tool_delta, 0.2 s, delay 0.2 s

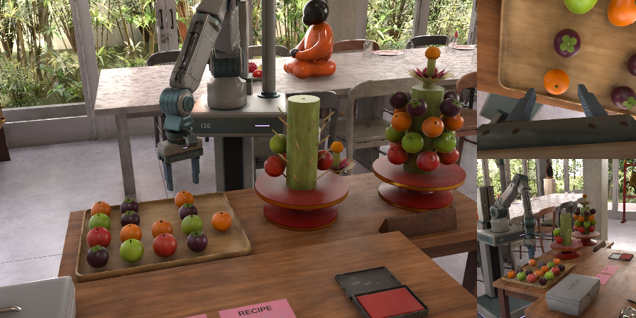R -163 508 1129, 0 100 0, -83 0 -55, 67. Base. Camera 590, -1 37 93, 100 2 0

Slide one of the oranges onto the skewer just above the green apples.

R500500549500500501500 B500500500
